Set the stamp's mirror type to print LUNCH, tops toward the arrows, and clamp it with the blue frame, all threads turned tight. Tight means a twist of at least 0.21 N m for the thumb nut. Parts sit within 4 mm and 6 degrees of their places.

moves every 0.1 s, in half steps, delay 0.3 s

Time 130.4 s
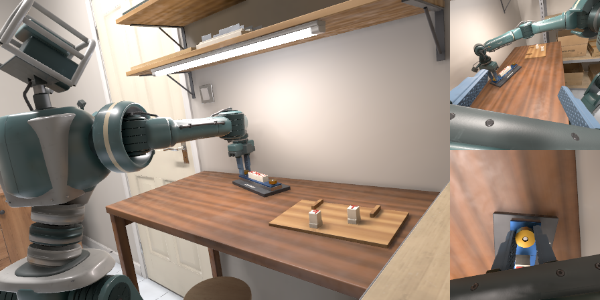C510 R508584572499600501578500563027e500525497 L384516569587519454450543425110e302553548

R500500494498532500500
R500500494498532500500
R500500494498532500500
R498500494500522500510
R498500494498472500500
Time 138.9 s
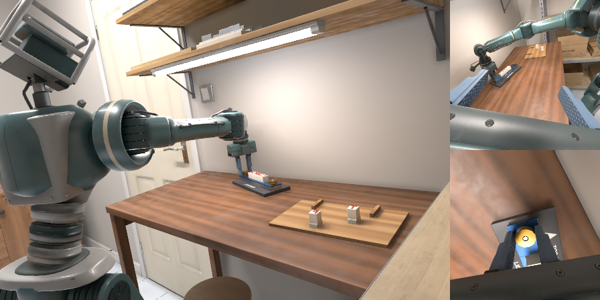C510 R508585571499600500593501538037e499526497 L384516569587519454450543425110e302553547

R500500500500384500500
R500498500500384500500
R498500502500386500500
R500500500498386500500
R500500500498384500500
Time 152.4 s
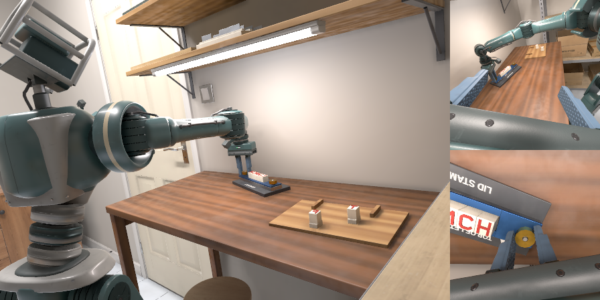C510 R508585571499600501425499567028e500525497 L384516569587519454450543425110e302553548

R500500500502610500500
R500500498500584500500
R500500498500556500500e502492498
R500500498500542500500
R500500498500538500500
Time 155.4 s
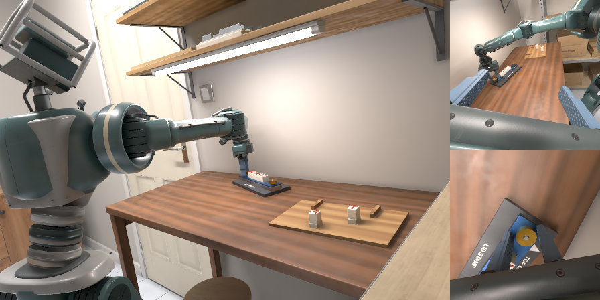C510 R508585571499600500525500597038e500525497 L384516569587519454450543425110e303554548

R500500500500404500500
R500500500500388500500
R500500500498386500500
R500500500498386500500
R500500500500394500500
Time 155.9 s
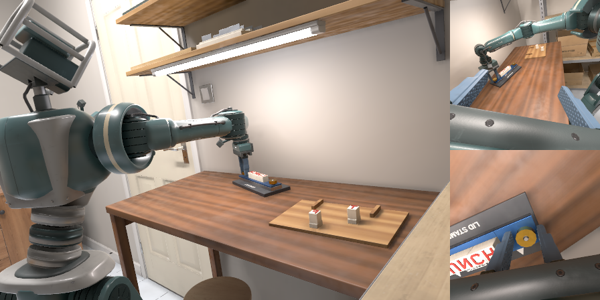C510 R508585571499600501466499594038e500525497 L384516569587519454450543425110e303554548

R500500500500432500500
hold
hold
R500500502500500500500
hold
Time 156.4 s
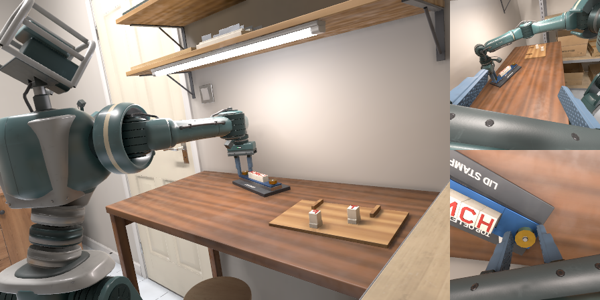C510 R508585571499600501408499539038e500525497 L384516569587519454450543425110e303554548

hold
R500500500500546500488
R500500500500594500500
R500500500500614500500
R500500500502614500500e502492496
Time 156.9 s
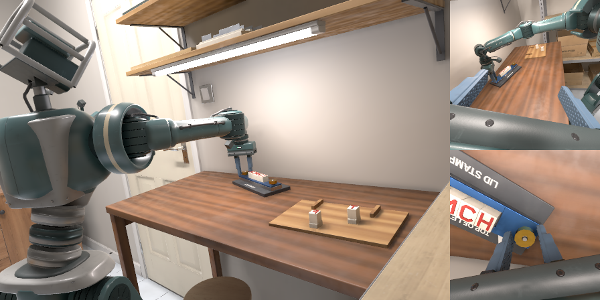C510 R508585572499600501413499549031e500525497 L384516569587519454450543425110e303554548

R500500498502614500500
R500500498500610500495
R500500498500584500500
R500500498500556500500
R500500498500542500500
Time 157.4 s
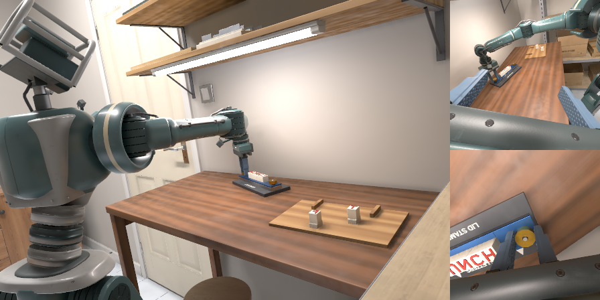C510 R508585572499600501498499600029e500524497 L384516569587519454450543425110e303554548

R500500498500538500500
R500500498500538500500
R500500496500538500500
R500500496500538500500
R500500496500538500500
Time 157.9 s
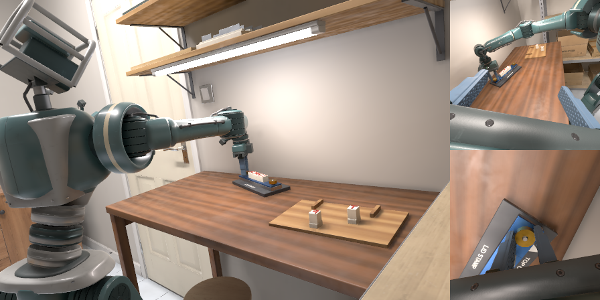C510 R508585572499600501540500592029e500525497 L384516569587519454450543425110e303554548

R500500496500538500500
R500500496500538500500
R500500496500538500500
R500500496500538500500
R500500496498538500500
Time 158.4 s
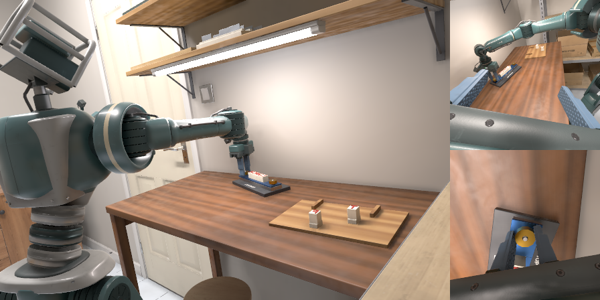C510 R508585572499600501566500575029e500525497 L384516569587519454450543425110e303554548

R500500496498538500500
R498500496500536500500
R498500496500536500500
R498500496498538500500
R498500496498528500510
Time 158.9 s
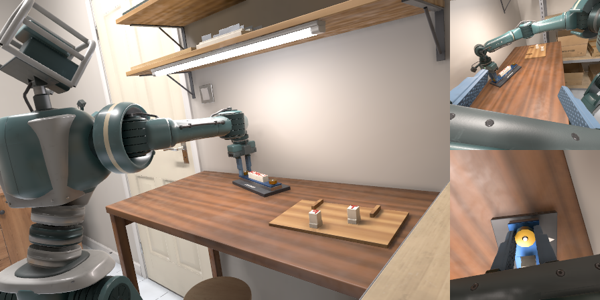C510 R508585572499600501589500545029e500525497 L384516569587519454450543425110e303554548

R500500500500496500509
hold
hold
hold
hold
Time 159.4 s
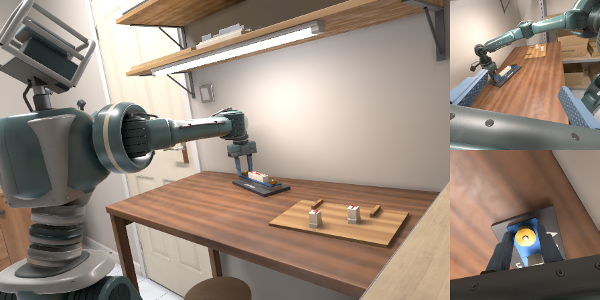C510 R508585572499600502594500533038e500525497 L384516569587519454450543425110e303554548

hold
R500498500500494500500
R500498500500454500500
R500500500500412500500
R500500500500390498500
R500500500500386498500
R500500500498384498500
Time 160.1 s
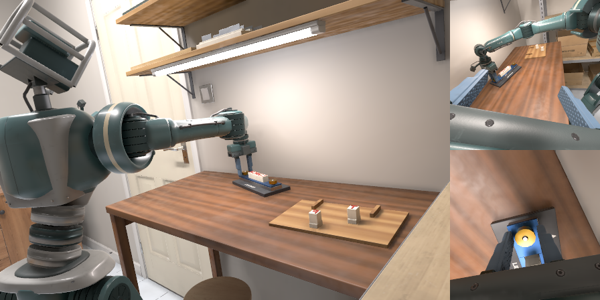C510 R508585572499600502589500546038e500525497 L384516569587519454450543425110e303554548

R500500500498392500500
R500500500500432500500
R500500500500474500500
hold
hold
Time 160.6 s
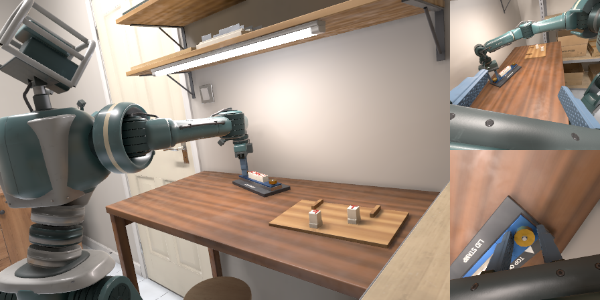C510 R508585572499600502502499600038e500525497 L384516569587519454450543425110e303554548

R500500500500500500481
hold
hold
hold
R500500502500504500500
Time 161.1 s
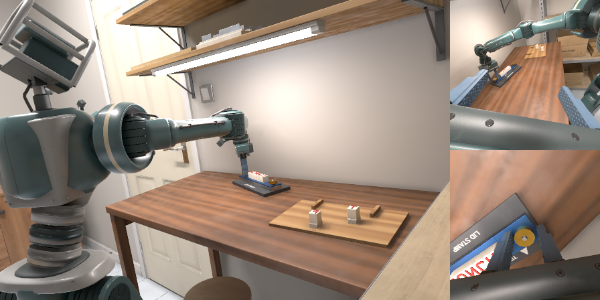C510 R508585572499600501497499600031e500525497 L384516569587519454450543425110e303554548

R500500502500516500500
R500500502500530500500
R500500502502538500500
R500500502502538500500
R500500502500530500500
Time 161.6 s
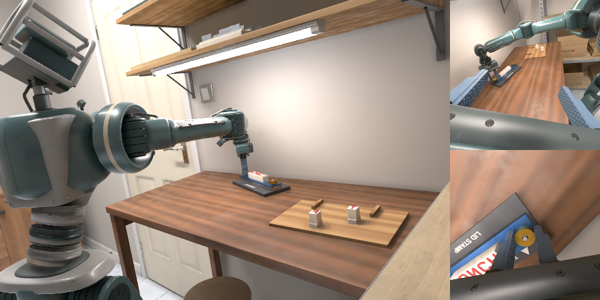C510 R508585572499600501501499600029e500525497 L384516569587519454450543425110e303554548

R498500502500522500500
R498500502502516500500
R500500502502512502500
R500500500500512502500
R500500500500514500500
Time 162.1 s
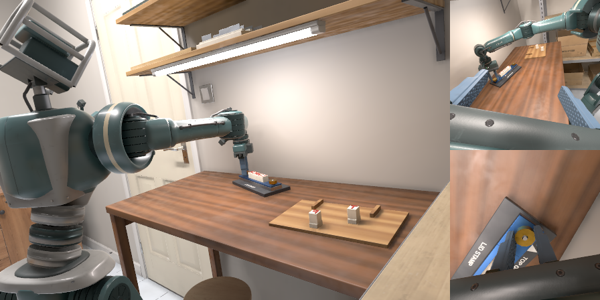C510 R508585572500600501530499596028e500525497 L384516569587519454450543425110e303554548

R500500500500522500500
R500500500502532500500
R500500500502538500500
R500500500500538500500
R500500500500488500500
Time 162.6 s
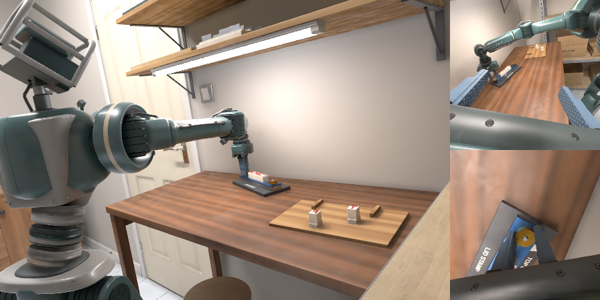C510 R508585572499600501544499590027e500525497 L384516569587519454450543425110e303554548

hold
hold
hold
hold
R500500500500498500518
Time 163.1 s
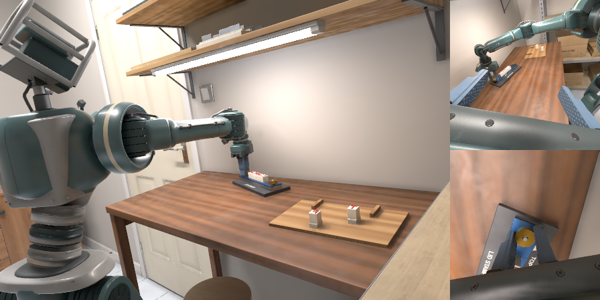C510 R508585572499600502549499587027e500526497 L384516569587519454450543425110e303554548

hold
hold
hold
R500494500
R500482500
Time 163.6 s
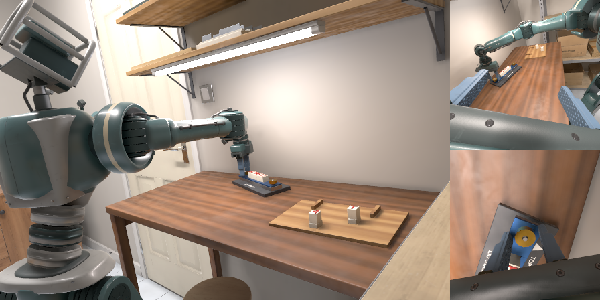C510 R508585572499600502548499588045e500526497 L384516569587519454450543425110e303554548

R500466500
R498450498502500502500
R492442494507504512500
R483440487519512531500
R473442479528518547500
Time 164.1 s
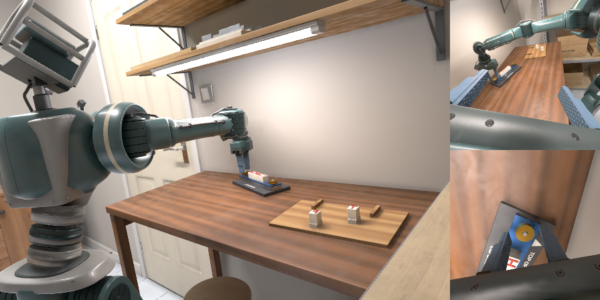C510 R508579572498600502548499588045e500523496 L384516569587519454450543425110e303554548

R467442475538520556500
R465440474543522560500
R465440474545522560500
R471444479542520554500
R481456485532516539500
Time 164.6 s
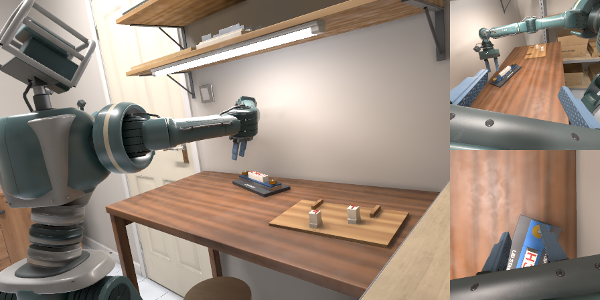C510 R502564567467590527560498580045e508523482 L384516569587519454450543425110e303554548

R488472491521510525500
R494488496
hold
hold
hold
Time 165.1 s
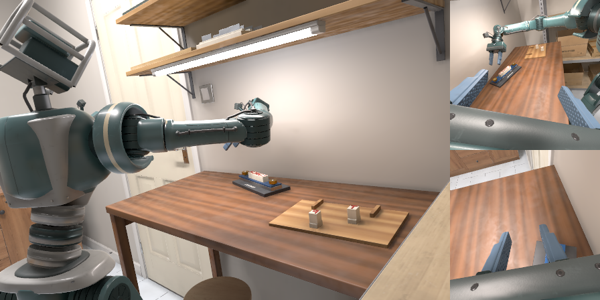C510 R497552563445562556571499570045e514526460 L384516569587519454450543425110e303554548

hold
hold
hold
hold
hold
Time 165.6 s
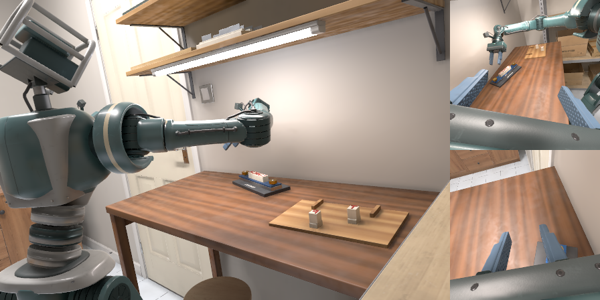C510 R497552563445562556571500570045e514526459 L384516569587519454450543425110e303554548

hold
hold
hold
hold
hold
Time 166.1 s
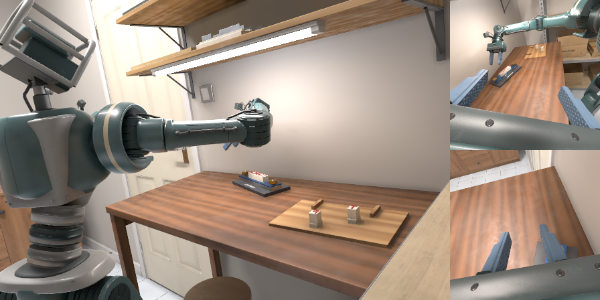C510 R497552563445562556571500570045e514526459 L384516569587519454450543425110e303554548

done
